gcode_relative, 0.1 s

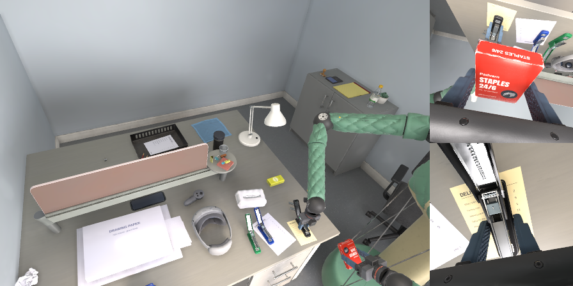R 636 0 34, 0 0 -100, -94 -35 0, 35. L 550 261 266, 37 -77 -53, 90 43 0, 70. Base. Camera 1188 807 1345, -1 -74 -68, -100 -5 7

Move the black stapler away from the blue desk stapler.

T1 G91 G1 X-14.1 Y-10.9 Z0.4 A0.0 B0.0 C-0.2 S29.6
T2 G91 G1 X0.0 Y0.0 Z0.0 A0.0 B0.0 C0.0 S64.7
